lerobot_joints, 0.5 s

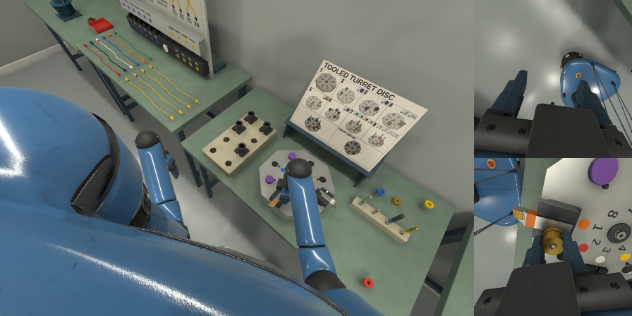R joints -32 13 87 0 -100 -69, 453 14 948, 0 -1 -100, 98 18 0, 29. L joints 49 1 104 0 -105 -35, 314 488 956, 0 0 -100, 25 -97 0, 74. Torso joints 831. Base. Head 28 58. Camera 91 33 1742, 46 25 -85, 48 -88 0
{"right_j1.pos": -31.8, "right_j2.pos": 13.2, "right_j3.pos": 87.3, "right_j4.pos": -0.4, "right_j5.pos": -100.5, "right_j6.pos": -68.7, "right_grip.pos": 31, "left_j1.pos": 49.3, "left_j2.pos": 0.7, "left_j3.pos": 104.4, "left_j4.pos": 0.0, "left_j5.pos": -104.8, "left_j6.pos": -34.7, "left_grip.pos": 79, "t1.pos": 830.5, "forward.pos": 0.0, "left.pos": 0.0, "turn_left.pos": 0.0, "pan.pos": 28.5, "tilt.pos": 58.2}

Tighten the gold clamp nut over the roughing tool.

{"right_j1.pos": -31.7, "right_j2.pos": 13.2, "right_j3.pos": 87.2, "right_j4.pos": -0.1, "right_j5.pos": -100.7, "right_j6.pos": -1.4, "right_grip.pos": 21, "left_j1.pos": 49.3, "left_j2.pos": 0.6, "left_j3.pos": 104.5, "left_j4.pos": 0.0, "left_j5.pos": -104.8, "left_j6.pos": -34.7, "left_grip.pos": 79, "t1.pos": 830.5, "forward.pos": 0.1, "left.pos": 0.0, "turn_left.pos": 0.0, "pan.pos": 28.5, "tilt.pos": 58.2}
